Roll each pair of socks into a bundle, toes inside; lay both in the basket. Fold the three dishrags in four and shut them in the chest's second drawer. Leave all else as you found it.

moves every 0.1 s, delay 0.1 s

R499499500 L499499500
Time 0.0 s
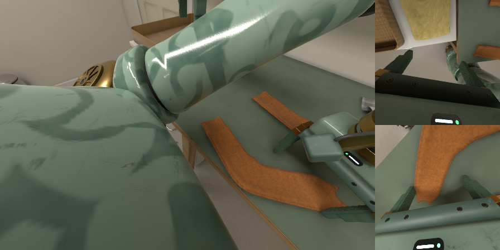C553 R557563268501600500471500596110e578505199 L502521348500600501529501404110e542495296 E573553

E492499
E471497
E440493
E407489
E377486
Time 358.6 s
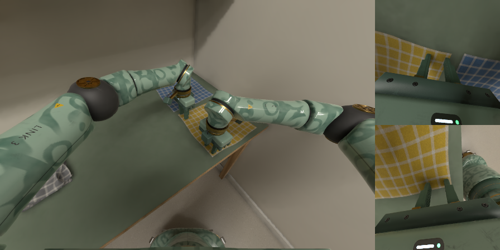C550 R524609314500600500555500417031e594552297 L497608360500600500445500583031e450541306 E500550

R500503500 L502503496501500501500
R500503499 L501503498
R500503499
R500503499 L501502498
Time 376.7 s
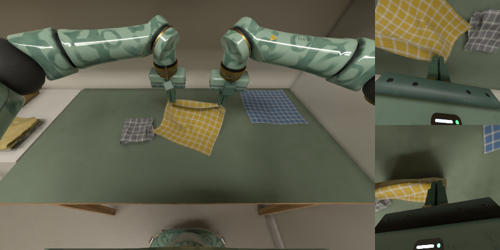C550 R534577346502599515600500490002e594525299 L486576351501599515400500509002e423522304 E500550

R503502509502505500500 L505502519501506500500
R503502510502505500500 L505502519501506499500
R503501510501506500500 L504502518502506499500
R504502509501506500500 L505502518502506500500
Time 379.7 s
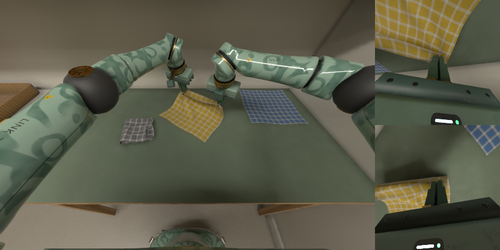C550 R538589360517595527586500448002e587532302 L497588384517595527414500552002e452535306 E500550

R487500481496506503500 L492500489495506503500
R490501480495505504500 L494500486495505504500
R491501480494504504500 L494500486495504504500
R489500480494504504500 L493500486495504504500
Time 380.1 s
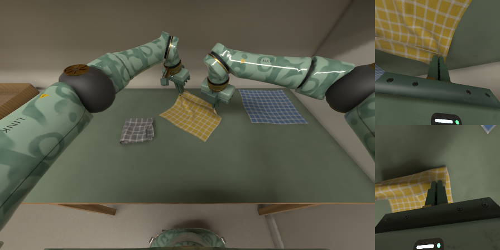C550 R532589353515597521581501441002e585533303 L493589381515597521419500559002e450534306 E500550

R489500481495504503500 L494500487495505503500
R494500488497503502500 L496500491497503502500
R498500495
hold
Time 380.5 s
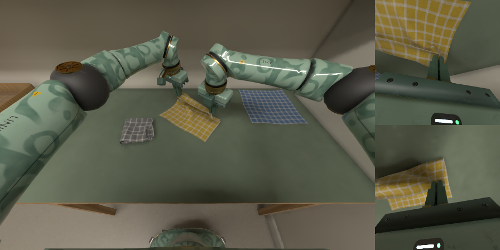C550 R528590346511598514578500437002e585534303 L491589377512598514423500564002e447533307 E500550

hold
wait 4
R498503498499499501500 L496503496499499501500
R495507496498498502500 L493507493498499502500
R494509495497498502500 L491509492497498502500
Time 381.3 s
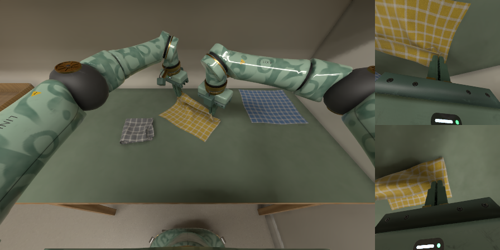C550 R528590346510599513578500437002e584534303 L491589376511599513422500563002e446533307 E500550

R494509495497498502500 L491508492497498502500
R495508495498498502500 L492508492497498502500
R494508495498498502500 L492508492497498502500
R494509493498498501500 L492509491497498502500
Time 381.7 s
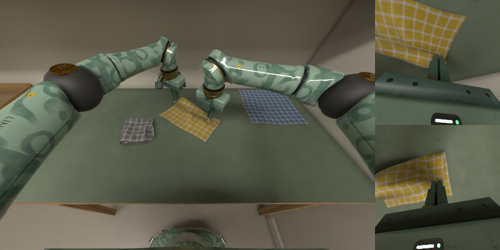C550 R525594344507599510580500439002e584537303 L487593373508599510421500561002e443534307 E500550

R494509492498499501500 L493509491498500502500
R494509491498500502500 L493509490498500502500
R493509490498500502500 L493509490498500501500
R493510490498500501500 L493509490498500501500
